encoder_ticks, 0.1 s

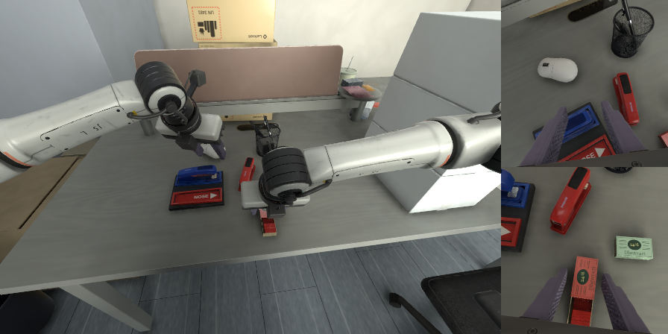R joints 95 27 -104 116 -117 78 94, 472 -73 16, 42 0 -91, 0 -100 0, 56. L joints 86 27 -77 94 -116 80 48, 601 68 113, 49 -15 -86, -29 -96 0, 56. Torso joints 221. Base. Head -5 41. Camera 154 -7 448, 75 -6 -66, -8 -100 0
3128,2358,865,3368,719,2935,3117,56,3023,2359,1170,3113,726,2961,2600,56,221,0,0,2048,1997,2519

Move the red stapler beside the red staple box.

3137,2360,872,3377,729,2943,3119,56,3024,2359,1170,3114,726,2961,2600,56,221,0,0,2048,1997,2518
